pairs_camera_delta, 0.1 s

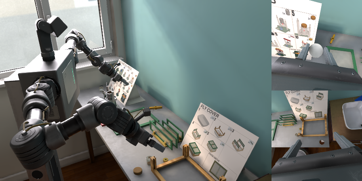R 63 201 1051, 60 48 64, 58 30 -76, 110. L -78 -64 2089, 72 49 50, 35 36 -86, 48. Base. Camera 1002, -7 -91 -41

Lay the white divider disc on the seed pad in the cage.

R: position x=+0 y=+0 z=+0 | L: position x=-53 y=+6 z=+15 rotation rx=-0.1 ry=-1.5 rz=-0.7 grip=-6 | base forward=+0 left=+0 turn_left=+0.0
